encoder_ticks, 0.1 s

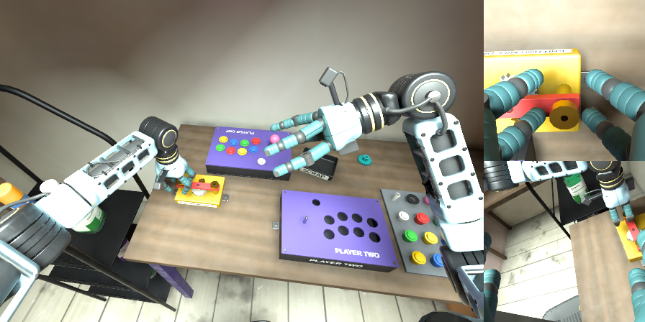R joints 21 39 -3 124 -78 86 -97, 403 -110 380, 7 89 -45, 85 -29 -44, 112, tips 19 -66 131, 19 66 131, -19 66 131, -19 -66 131. L joints 55 21 -63 67 55 -88 -68, 547 140 82, 0 0 -100, 28 96 0, 33, tips 19 24 131, 19 -24 131, -19 -24 131, -19 24 131. Torso joints 786. Base. Head -7 50. Camera 130 -10 681, 63 -8 -77, -12 -99 0
2291,2487,2018,3460,1155,3028,947,112,19,-66,131,19,66,131,-19,66,131,-19,-66,131,2669,2285,1337,2810,2670,1046,1279,33,19,24,131,19,-24,131,-19,-24,131,-19,24,131,786,0,0,2048,1970,2621

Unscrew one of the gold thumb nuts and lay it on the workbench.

2291,2487,2018,3460,1155,3028,947,112,19,-66,131,19,66,131,-19,66,131,-19,-66,131,2701,2302,1291,2792,2714,1073,839,33,19,24,132,19,-25,131,-19,-24,131,-19,24,131,786,0,0,2048,1970,2621
